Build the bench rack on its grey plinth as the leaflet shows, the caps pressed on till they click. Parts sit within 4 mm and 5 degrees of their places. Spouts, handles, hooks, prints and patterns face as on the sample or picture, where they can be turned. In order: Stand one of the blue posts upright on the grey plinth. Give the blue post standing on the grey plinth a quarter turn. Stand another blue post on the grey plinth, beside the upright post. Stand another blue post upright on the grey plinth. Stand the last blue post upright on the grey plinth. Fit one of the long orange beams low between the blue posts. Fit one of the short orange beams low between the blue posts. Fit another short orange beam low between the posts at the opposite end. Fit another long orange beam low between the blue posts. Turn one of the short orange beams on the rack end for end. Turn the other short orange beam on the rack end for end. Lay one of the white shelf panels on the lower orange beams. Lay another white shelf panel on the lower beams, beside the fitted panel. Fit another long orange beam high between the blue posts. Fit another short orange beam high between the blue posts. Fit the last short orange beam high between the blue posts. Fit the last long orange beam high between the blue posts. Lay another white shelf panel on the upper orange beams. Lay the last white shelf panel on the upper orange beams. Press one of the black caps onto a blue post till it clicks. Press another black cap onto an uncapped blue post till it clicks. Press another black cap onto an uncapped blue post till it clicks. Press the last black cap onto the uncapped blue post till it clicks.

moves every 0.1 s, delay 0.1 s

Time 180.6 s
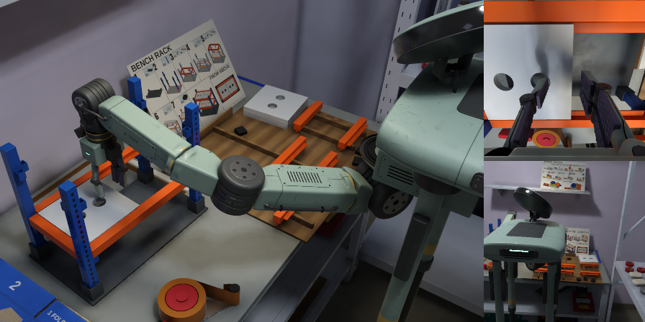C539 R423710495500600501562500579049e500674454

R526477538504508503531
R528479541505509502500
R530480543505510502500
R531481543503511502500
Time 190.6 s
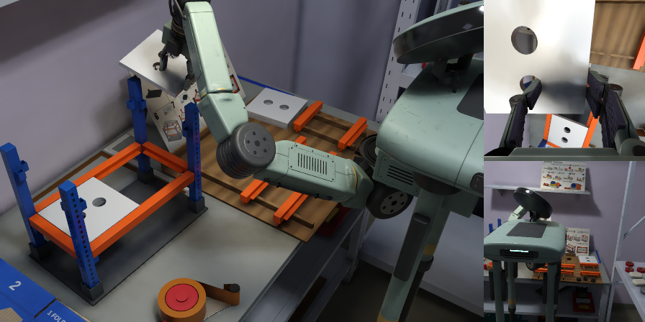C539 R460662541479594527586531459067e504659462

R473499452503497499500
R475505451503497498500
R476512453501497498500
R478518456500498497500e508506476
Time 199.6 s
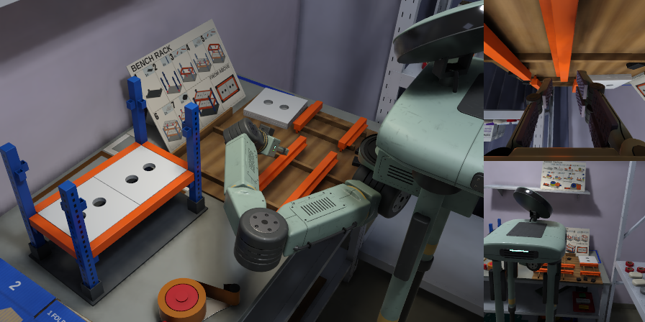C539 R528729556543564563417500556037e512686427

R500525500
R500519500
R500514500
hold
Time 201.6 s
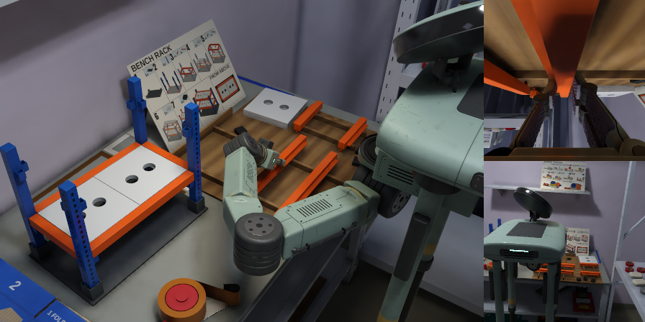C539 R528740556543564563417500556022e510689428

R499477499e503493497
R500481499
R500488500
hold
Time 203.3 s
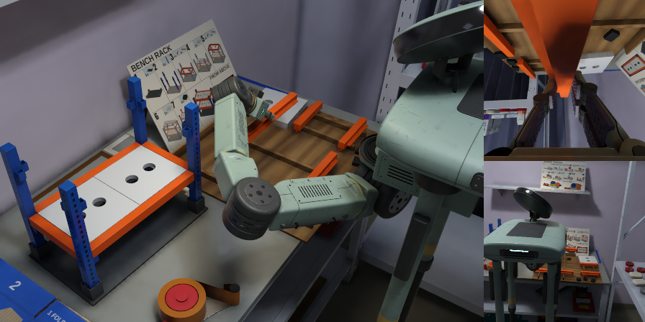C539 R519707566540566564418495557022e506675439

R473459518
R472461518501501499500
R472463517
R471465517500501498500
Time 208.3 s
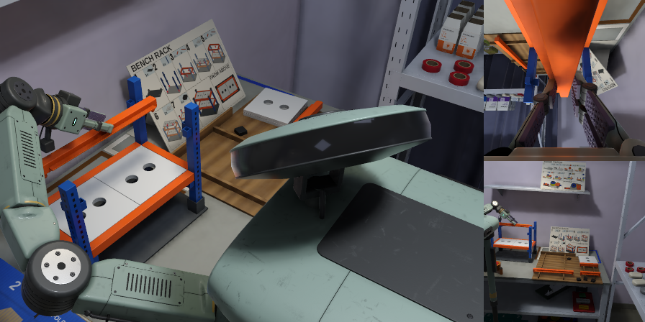C539 R422672500546564562420499560022e430664385

hold
hold
hold
R497498501
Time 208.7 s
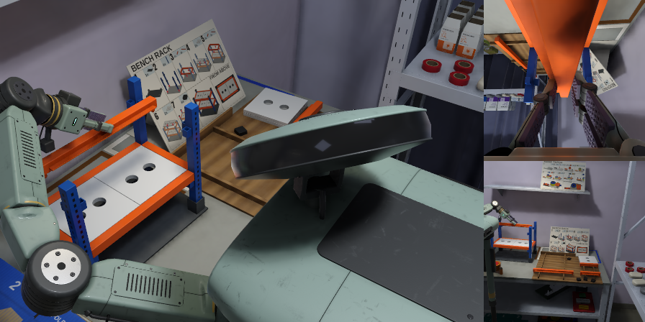C539 R422672500546564562420499560022e430664385

R493496504500499500500
R489495507500498499500
R486494509500498499500
R488495508500498500500
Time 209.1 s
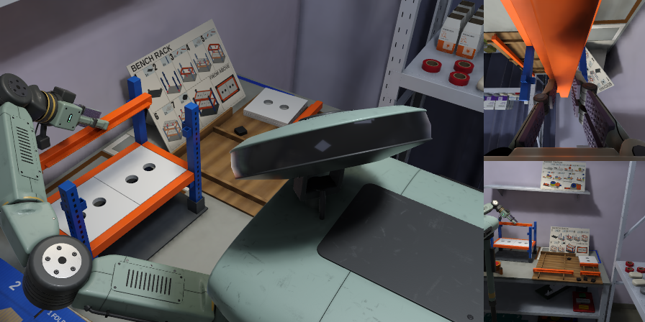C539 R419670502545564562419500559022e430664388

R492497506
R496498503500499500500
hold
hold
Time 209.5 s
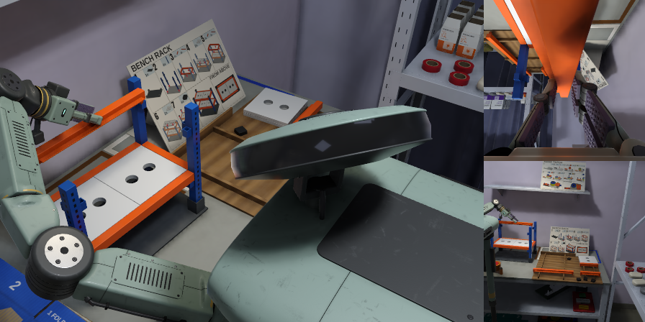C539 R415669504544564563418500557022e429663392

hold
R496502503500499500500
R492504507500498500500
R489504509500498500500
R487501510500497500500
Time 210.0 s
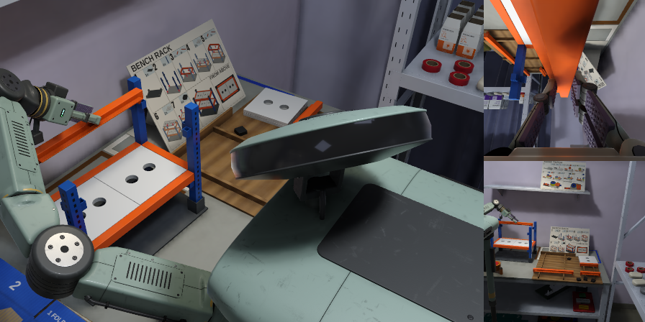C539 R414670505543564563417500556022e429663393

R490500509500497500500
R494499508
R494499509500502501500
R493500509500504500500
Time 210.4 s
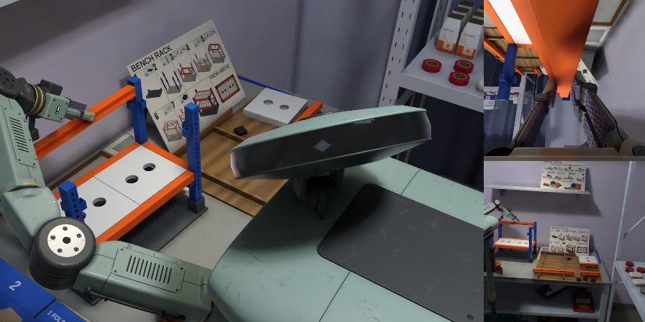C539 R409670509541564565416500554022e429664398

R492502507500505500500
R492504504500505500500
R495507501
R498511500
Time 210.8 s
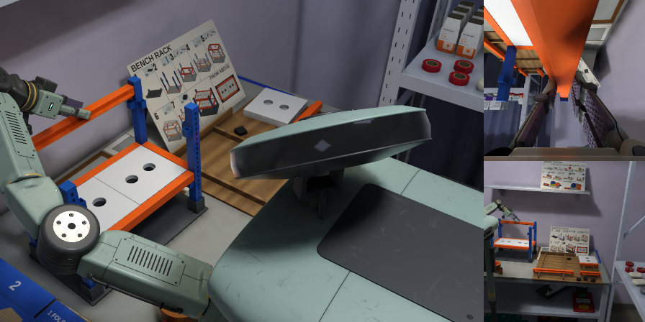C539 R407671512545564562419500559022e429665407

R500511500
R500509500
hold
R500501499
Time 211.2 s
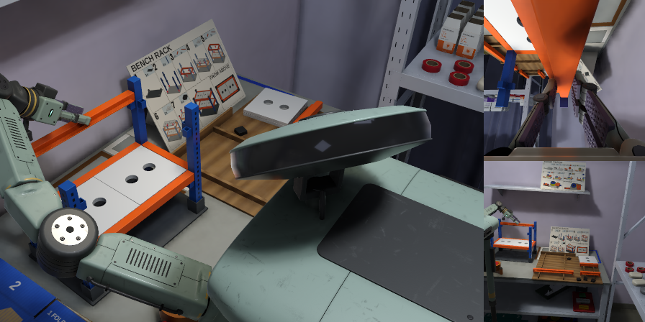C539 R406676512546564561420500560022e428667406

R500501500500500500500
hold
R500501500500500500514
hold
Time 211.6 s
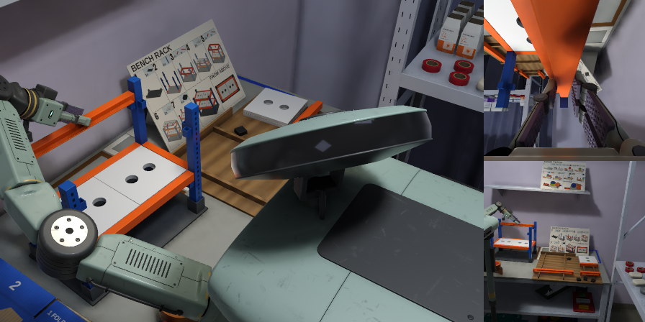C539 R406676512546564561420500560022e428668406

hold
hold
hold
hold
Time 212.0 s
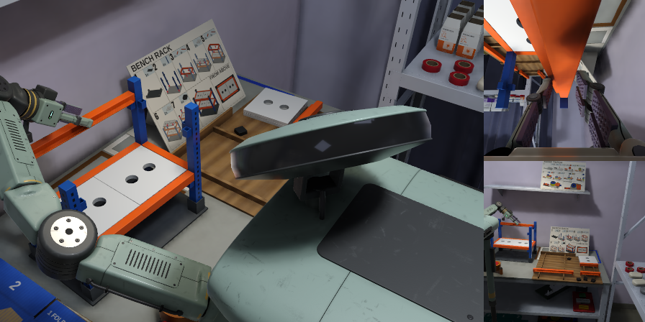C539 R406676512546564561420500560036e428668406

R500499500
R500494500
R501487500500501500500
R506481502501503502500
R512478505504505505500
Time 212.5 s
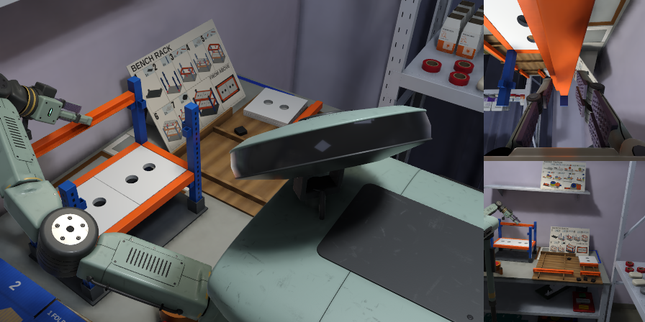C539 R406674512546564561420500561036e428667407

R523482510507510508500
R532487514509515512500
R537493517509516514500
R538494517509516514500
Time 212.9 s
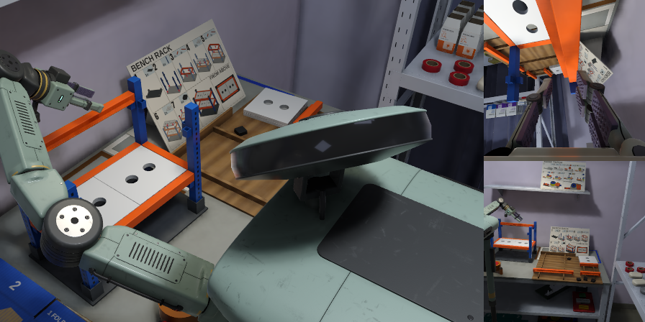C539 R413667515547564560428488569036e430663409

R540496518509517515500
R539499519508517516500
R539501519507517516500e503501516
R539502519506517515500e503504520
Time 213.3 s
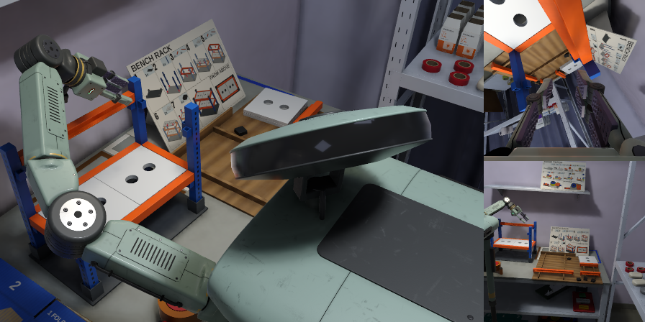C539 R432665524547568556457462582036e431662413

R537505520506517515500e504502521
R538507521506517516500e506499521
R537508521506517517500
R536509522506517517500e509501525
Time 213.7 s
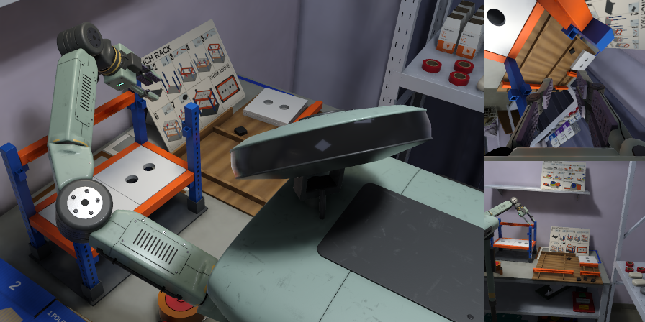C539 R448666533544574551489448585036e433662422

R535510522506517516500e508507528
R534511522505517515500
R533512523506518516500
R532512524506518515500
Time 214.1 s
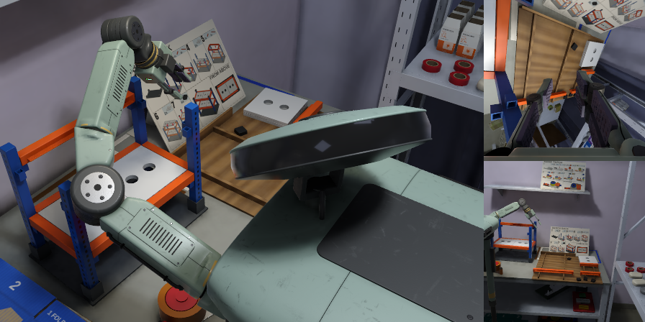C539 R462670541538579547520443579036e437663433

R532514524506518515500
R531514524506518514500
R532516525506519514500
R530516525506518513500
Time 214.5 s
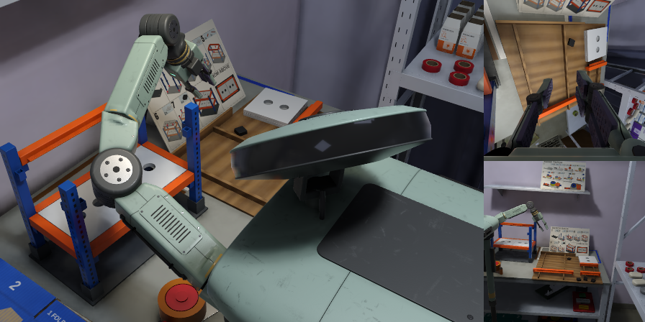C539 R478677553532584544557446562036e444663445

R526515522506516511500
R522512518505514510500
R516509513503510507500
R510505508502506504500
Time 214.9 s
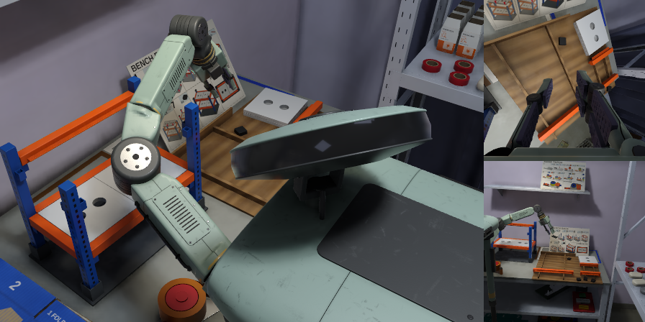C539 R489683563528586543579454541036e451664455

R504503503501503502500
R501501501
hold
hold
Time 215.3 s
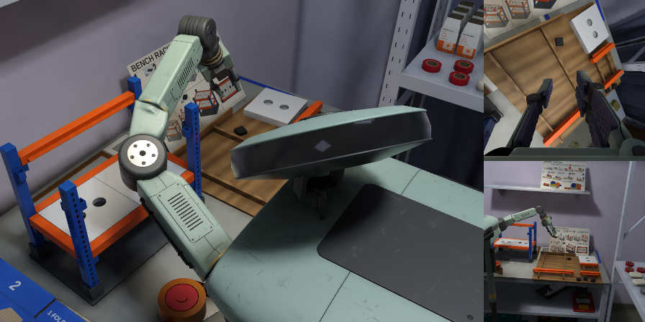C539 R492685565527586543583457535036e453665457

B499499500
B495495500
B486488500
B475480500
B466473500
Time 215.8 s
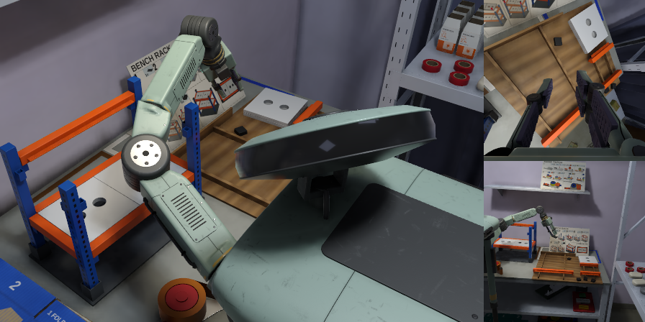C539 R495685565527586543583456535036e456665458

B459467500
B454463500
B453462501
B454463501
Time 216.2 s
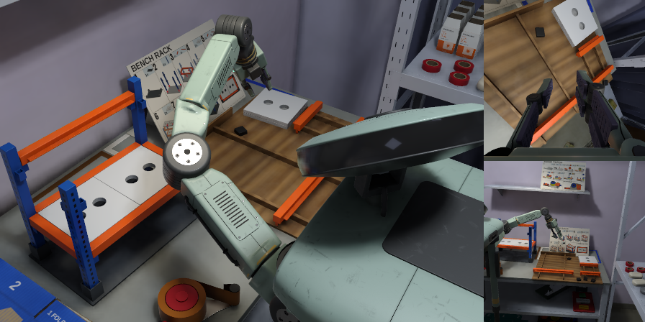C539 R516685567527586543583456535036e478665459

B458466500
B464471500
B472478500
B482486500
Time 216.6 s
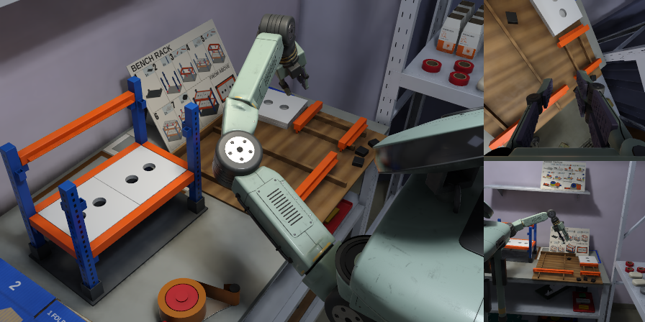C539 R540684569527586543583457536036e502665461

B492493500
B505496500
B520494500
B535488500
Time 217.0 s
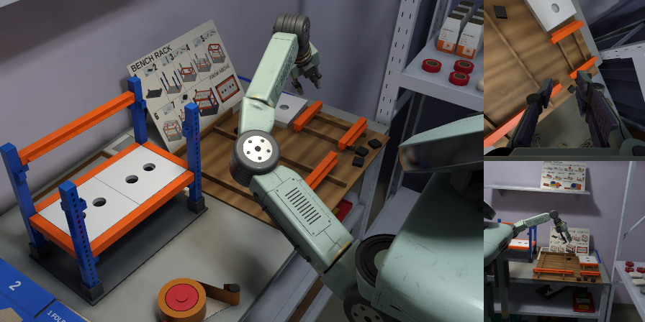C539 R546684570526586543583457536036e507665463

B546482500
B550480499
B548481499
B539485500
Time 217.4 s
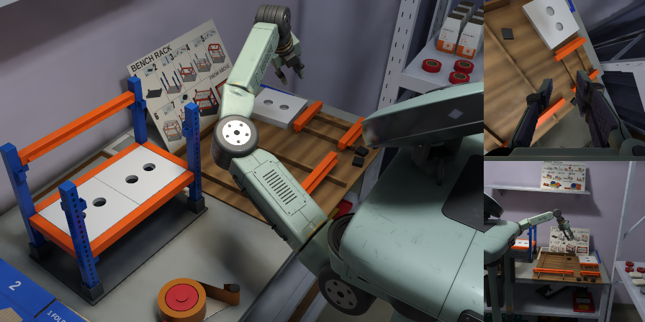C539 R535685586527586543583457535036e496665478

B526490500
B511496500
hold
R501497498501500500500
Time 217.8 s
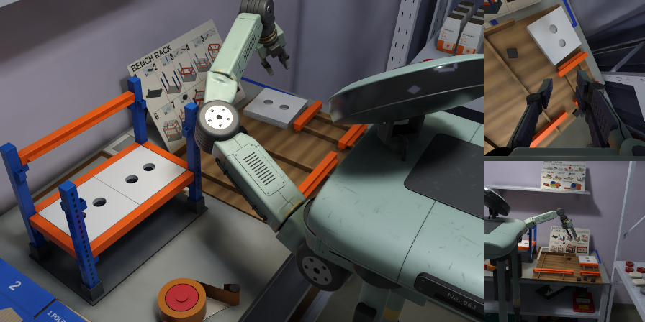C539 R527685597527586543583456535036e489665489

hold
R499502501
hold
hold
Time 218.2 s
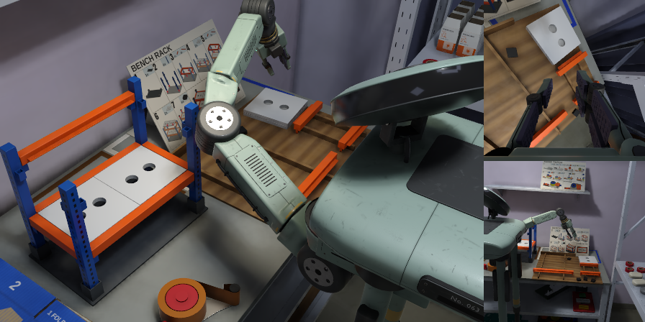C539 R528685596527586543583456535036e489665488

hold
hold
R503503503501502501500
R507507506502505503500
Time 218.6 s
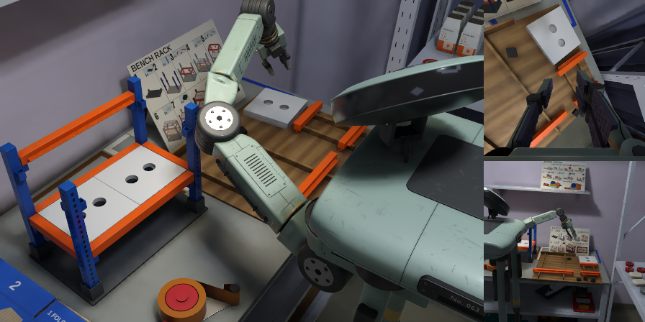C539 R528685596527586543583456535036e489665488

R512513511503509505500
R516518516504512507500
R522524520506516508500
R525528523507518509500
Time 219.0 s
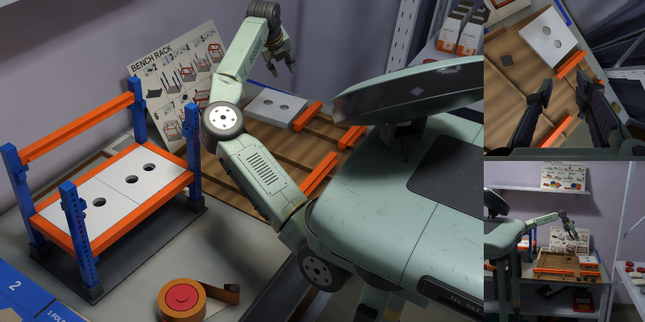C539 R532690601527586544589461523036e492667492

R526531524508520510500
R525530524509520510500
R524531523510520510500
R524531522510519509500
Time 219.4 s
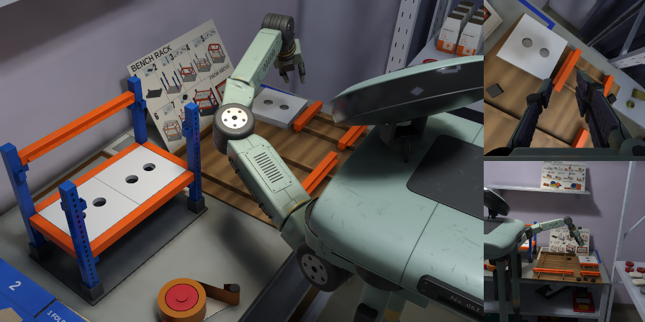C539 R543702611527585545596474492036e498674501

R524533522511519508500
R523532521511519507500
R521528518510517507500
R517522515508514506500
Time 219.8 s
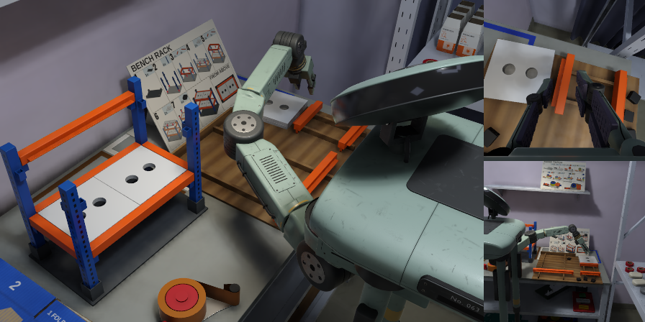C539 R554716620531581549591489461036e504684507

R513516510506510504500
R507511506504506503500
R503505503
hold
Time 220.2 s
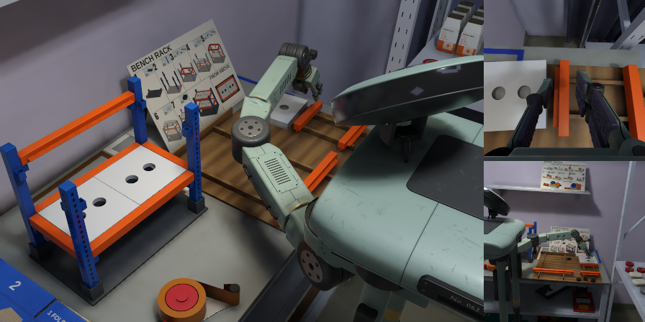C539 R559724625533579552584500446036e508689510

hold
R500500500
R500501500
R500505500
R500511500
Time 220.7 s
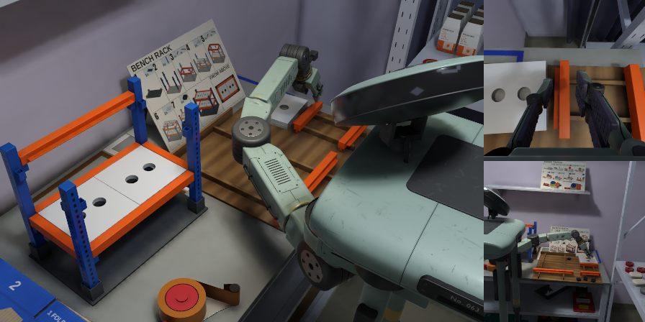C539 R560725625533579552584500446036e508689510

R500521500
R500528500
R500529500
R500525500
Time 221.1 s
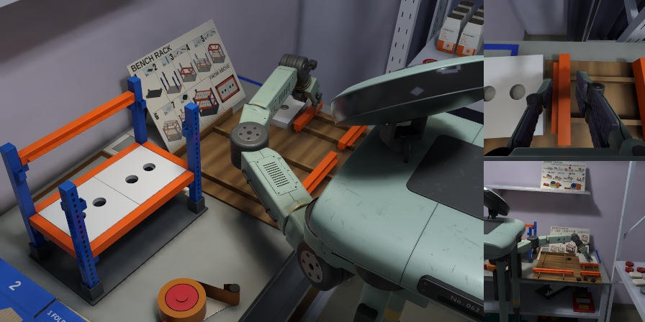C539 R560734625533579552584500446036e507693510

R500519500
R500514500
hold
R500502500
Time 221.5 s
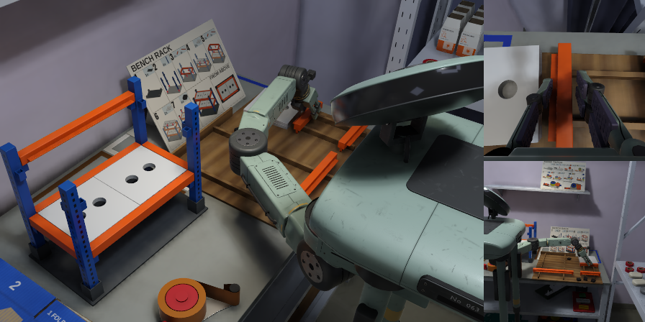C539 R560742625533579552584500446036e506697509

R500500500500500500476
hold
hold
hold
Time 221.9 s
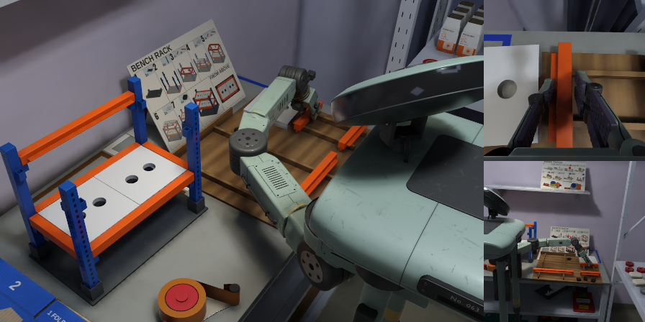C539 R560742625533579552584500446029e506698509

hold
hold
hold
hold
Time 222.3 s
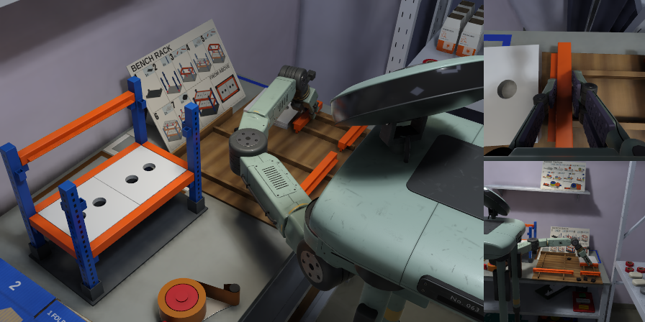C539 R560742625533579552584500446022e506698509

hold
hold
hold
hold
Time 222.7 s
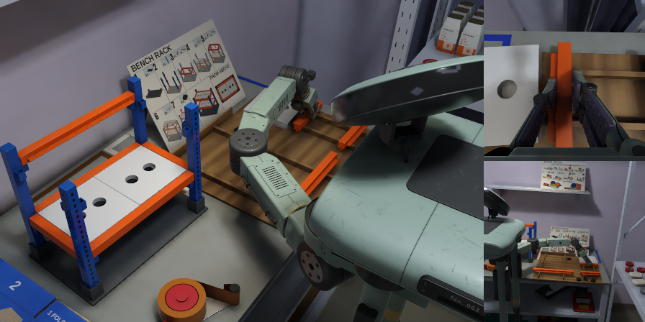C539 R560742625533579552584500446022e506698509

R500499500
R500494500
R500488500
R500481499
R500476499
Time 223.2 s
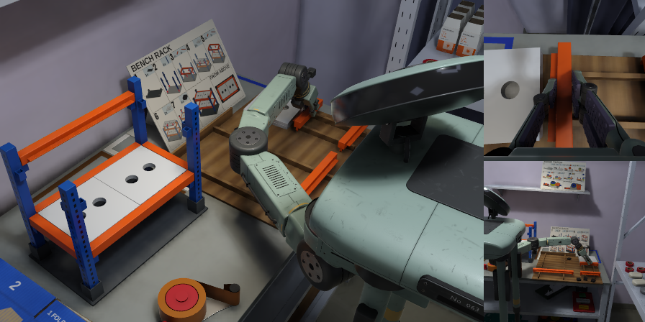C539 R560738625533579552584500446022e507696509

R500479500
R500485500
R500493500
hold
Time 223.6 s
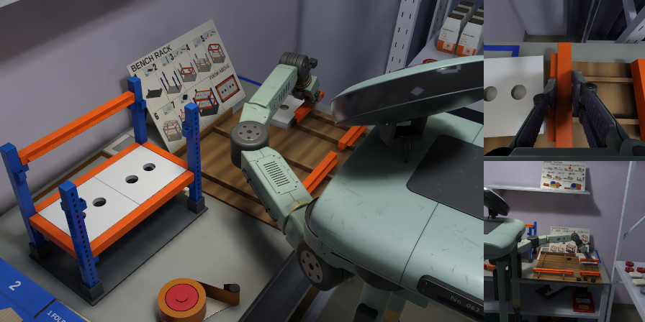C539 R560730625533579552584500446022e507692509

hold
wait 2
R497496497499499500500
R493491494499497501500
R488482489498495502500
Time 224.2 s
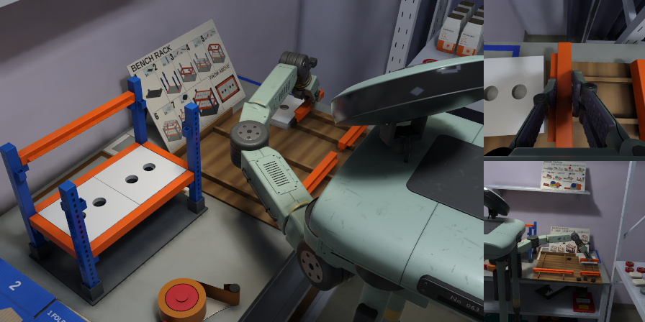C539 R559730625533579552585500447022e507691509

R483475483497493502500
R478469478497492502500
R474466475496491503500
R472464473496490503500
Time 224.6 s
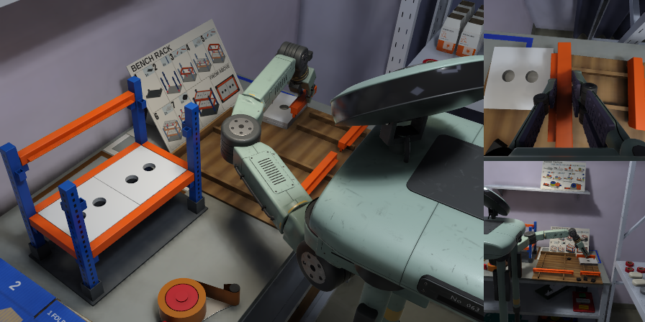C539 R552720618525582552589501455022e500683504

R472464473496490502500
R471464472497490501500
R470465472497490501500
R469465471497490500500
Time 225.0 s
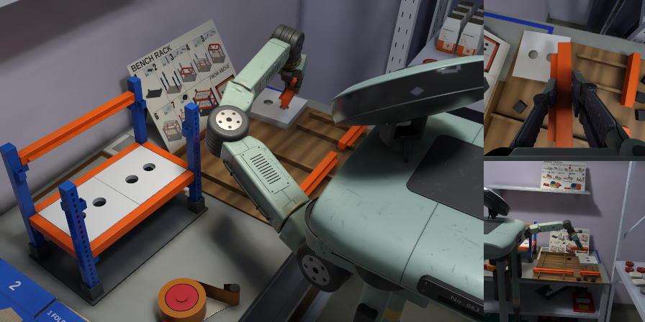C539 R540705606515585551595502469022e493672495

R469466471498491499500e483484475
R469468471499491498500e481495477
R468468470499491498500e481498476
R468469470499492498500e483494474
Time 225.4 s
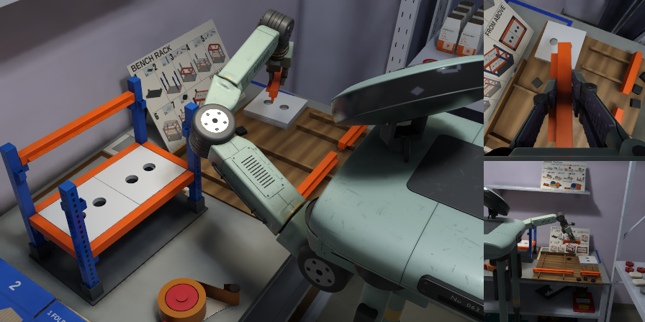C539 R528692595509586551598501481022e485665484

R468468470500492497500e484498478
R467469469500492497500e484501477
R466470469500492497500
R467471469501492497500
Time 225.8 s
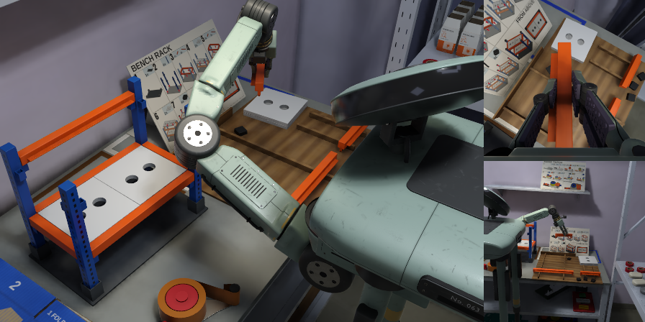C539 R513677580505585552600497495022e477664474

R467471467501492497500
R466474467501493498500
R465475467501492498500
R465477467501491498500
